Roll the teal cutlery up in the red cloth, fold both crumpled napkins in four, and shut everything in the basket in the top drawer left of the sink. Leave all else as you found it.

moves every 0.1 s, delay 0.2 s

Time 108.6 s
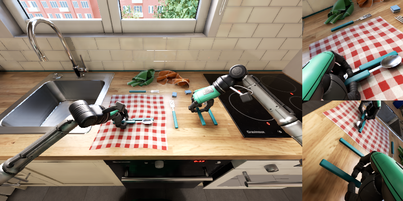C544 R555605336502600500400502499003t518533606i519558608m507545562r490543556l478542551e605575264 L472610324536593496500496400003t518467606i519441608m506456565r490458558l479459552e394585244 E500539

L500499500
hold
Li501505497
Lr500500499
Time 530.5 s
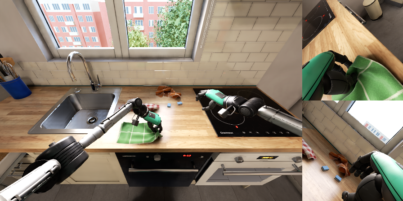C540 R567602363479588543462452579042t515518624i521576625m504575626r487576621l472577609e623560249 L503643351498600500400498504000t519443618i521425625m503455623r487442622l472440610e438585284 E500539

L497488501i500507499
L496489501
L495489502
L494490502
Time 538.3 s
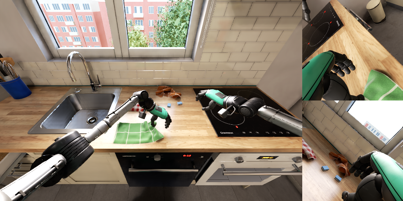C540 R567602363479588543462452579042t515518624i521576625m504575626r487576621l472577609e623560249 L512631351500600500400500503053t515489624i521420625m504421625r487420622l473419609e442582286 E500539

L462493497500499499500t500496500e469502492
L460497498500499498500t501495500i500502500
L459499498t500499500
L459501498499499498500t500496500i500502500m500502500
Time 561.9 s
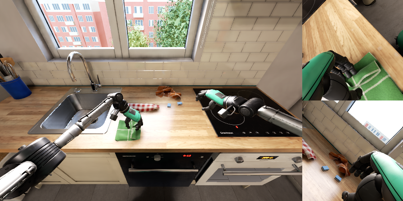C540 R567602363479588543462452579042t515518624i521576625m504575626r487576621l472577609e623560249 L472639353485599500401485499031t515477624i521430625m504430625r487430622l472428609e423583281 E500539

L497501499500500485500
L498502499499500486500
L499501499499500488500
L503501499500500492500
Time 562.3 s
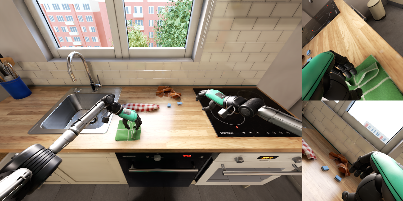C540 R567602363479588543462452579042t515518624i521576625m504575626r487576621l472577609e623560249 L472640353507600500400507500031t515477624i521430625m504430625r487430622l472428609e421586278 E500539

L507500499
L509500499
L510500499
L510500499
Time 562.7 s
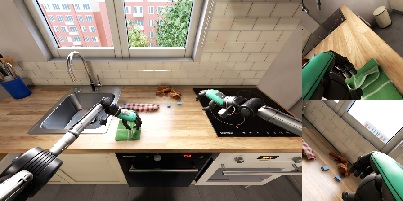C540 R567602363479588543462452579042t515518624i521576625m504575626r487576621l472577609e623560249 L474640353517599500401517500031t515477624i521430625m504430625r487430622l472428609e421587276 E500539

L510499499
L509499500
L509499500
L510500500
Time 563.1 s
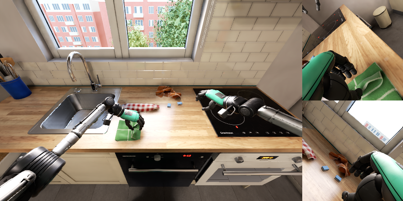C540 R567602363479588543462452579042t515518624i521576625m504575626r487576621l472577609e623560249 L478640352517599500401517500031t515477624i521430625m504430625r487430622l472428609e423588277 E500539

L510500499
L510499499
L509499499
L509499500
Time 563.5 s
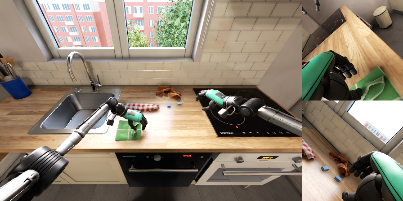C540 R567602363479588543462452579042t515518624i521576625m504575626r487576621l472577609e623560249 L482640352516599500401516500031t515477624i521430625m504430625r487430622l472428609e425588277 E500539

L509499500
L510499500
L510499500
L510499500
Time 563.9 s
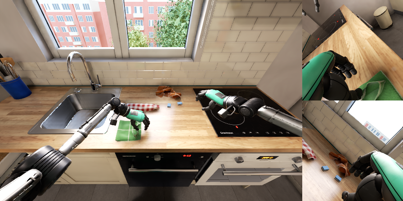C540 R567602363479588543462452579042t515518624i521576625m504575626r487576621l472577609e623560249 L486640352517599500401517500031t515477624i521430625m504430625r487430622l472428609e426588278 E500539

L509498500
L509496500
L509492500
L509490500
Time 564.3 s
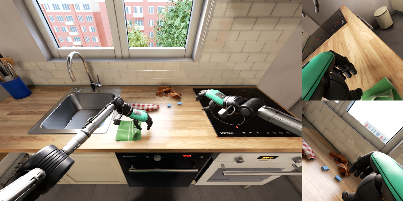C540 R567602363479588543462452579042t515518624i521576625m504575626r487576621l472577609e623560249 L490639352516599500401516500031t515477624i521430625m504430625r487430622l472428609e428588278 E500539

L508488500
L508488500e498496503
L508488500
L508488500
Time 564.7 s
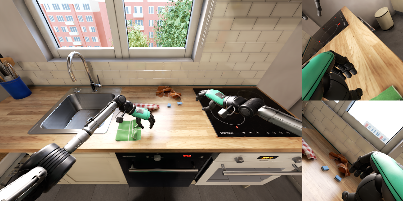C540 R567602363479588543462452579042t515518624i521576625m504575626r487576621l472577609e623560249 L493635353517599500401517500031t515477624i521430625m504430625r487430622l472428609e429588279 E500539

L508488500
L506490499
L505493499
L502496500
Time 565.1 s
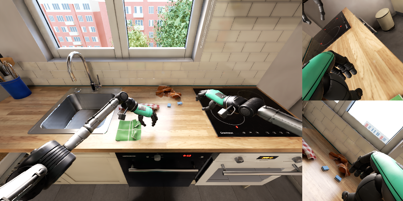C540 R567602363479588543462452579042t515518624i521576625m504575626r487576621l472577609e623560249 L497630353516599500401516500031t515477624i521430625m504430625r487430622l472428609e429586281 E500539

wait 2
L500500500
L499500500t500502500i500497500m500497500r500497500l501497500
L496499500t500506500i500493500m500494500r500494500l501494500
L490499500500500501500i500494500m500494500l500494500
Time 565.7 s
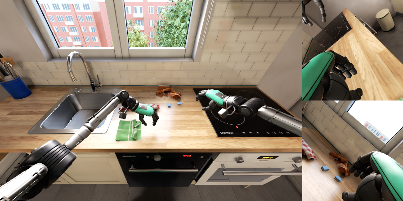C540 R567602363479588543462452579042t515518624i521576625m504575626r487576621l472577609e623560249 L497629353517599500401517500031t515477624i521430625m504430625r487430622l472428609e430586281 E500539

L482499500500500502500
L476499500500500504500
L472499500500500504500
L472499501500500504500
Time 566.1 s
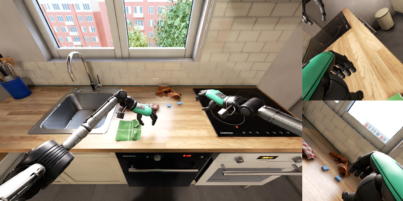C540 R567602363479588543462452579042t515518624i521576625m504575626r487576621l472577609e623560249 L494629353515599500401515500043t515482624i521424625m504424625r487424622l472422610e427586280 E500539

L471501501500500504500
L472503501500500503500
L472506500500500503500
L472507500
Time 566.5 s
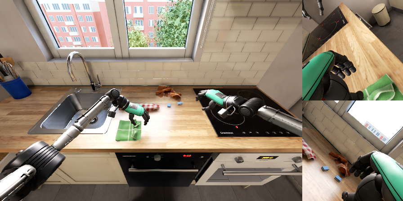C540 R567602363479588543462452579042t515518624i521576625m504575626r487576621l472577609e623560249 L482629353510600500400510499044t515482624i521424625m504424625r487424622l472421609e422585279 E500539

L472507501500500502500
L472507501500500502500
L477509501500500503500
L483510500
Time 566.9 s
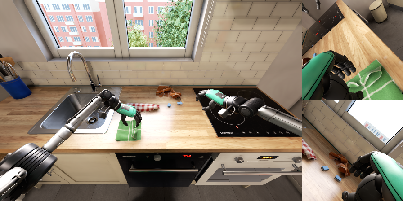C540 R567602363479588543462452579042t515518624i521576625m504575626r487576621l472577609e623560249 L470631353507600500400507499044t515482624i521424625m504424625r487424622l472421609e417584277 E500539

L491511500
L497512500
L501512500
L503511500500500501500
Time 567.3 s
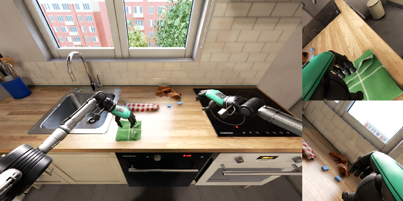C540 R567602363479588543462452579042t515518624i521576625m504575626r487576621l472577609e623560249 L463635353504600500400504499044t515483624i521424625m504424625r487424622l472421609e415584276 E500539

L503508500
L504506499
L503504499
L503503500
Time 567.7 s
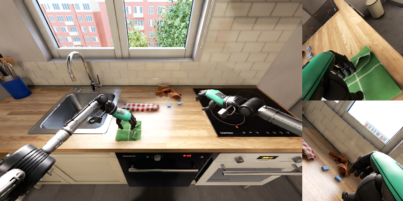C540 R567602363479588543462452579042t515518624i521576625m504575626r487576621l472577609e623560249 L464640353503600500400503499044t515483624i521424625m504424625r487424622l472421609e417585277 E500539

hold
L501500500
hold
hold
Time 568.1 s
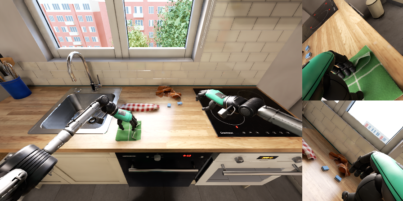C540 R567602363479588543462452579042t515518624i521576625m504575626r487576621l472577609e623560249 L465641353503600500400503499044t515483624i521424625m504424625r487424622l472421609e418585277 E500539

hold
L500501500
hold
L500502500
hold
L500502500
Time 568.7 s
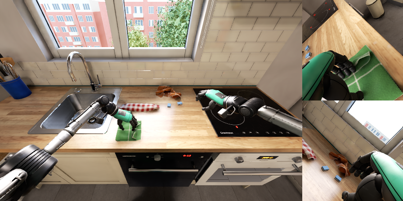C540 R567602363479588543462452579042t515518624i521576625m504575626r487576621l472577609e623560249 L465642353503600500400503499044t515483624i521424625m504424625r487424622l472421609e418585277 E500539

hold
L500502500
hold
L500502499
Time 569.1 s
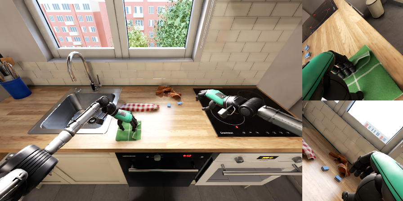C540 R567602363479588543462452579042t515518624i521576625m504575626r487576621l472577609e623560249 L465642353503600500400503499044t515483624i521424625m504424625r487424622l472421609e418586277 E500539

hold
L500502500
hold
hold
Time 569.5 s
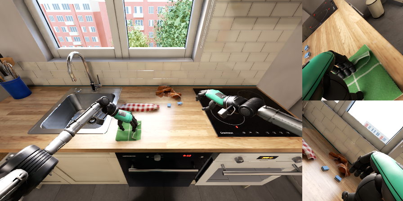C540 R567602363479588543462452579042t515518624i521576625m504575626r487576621l472577609e623560249 L465643353503600500400503499044t515483624i521424625m504424625r487424622l472421609e418586277 E500539

hold
Lt500505500i500495500m500495500r500494500l500495500
L501501500t500512500i500489500m500489500r500489500l500489500
L502501499t500520499i500484500m500484500r500485500l500486498
L503501500t500527498i500484500m500482500r500484499l500487496
L503501500t501528495i500483499m500478499r500486499l501491496
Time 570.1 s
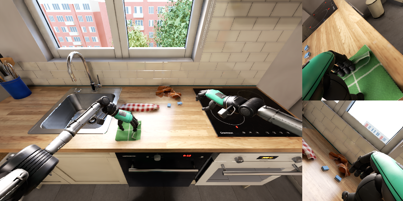C540 R567602363479588543462452579042t515518624i521576625m504575626r487576621l472577609e623560249 L465643353503600500400503499057t515489624i521416626m504416625r487416622l472412610e419586277 E500539

L503501500t501521494m500485499r500490500l500492496
L503501500t501510497m500493500r500493500l500493497
L504500500t500495502m500500501r500495500
L504500500t499490504m500502501
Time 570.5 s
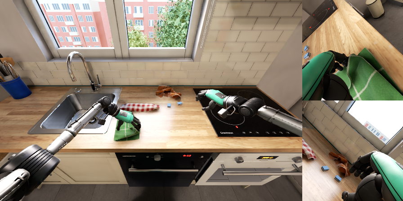C540 R567602363479588543462452579042t515518624i521576625m504575626r487576621l472577609e623560249 L467643353503600500400503499096t516520620i521397625m504394624r487399622l473402605e419586277 E500539

L504501499
L504502499
L504502499t500496501m500501500
L504501500499500501500
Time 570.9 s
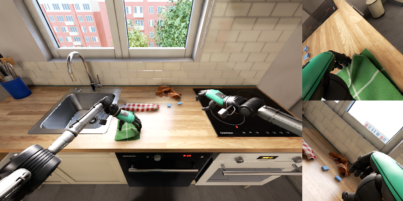C540 R567602363479588543462452579042t515518624i521576625m504575626r487576621l472577609e623560249 L468643353503600500400503499096t515513622i521396625m504395625r487395622l472397603e420586277 E500539

L504501500t501495502
L504502500
L504502500
L504501499t500496501
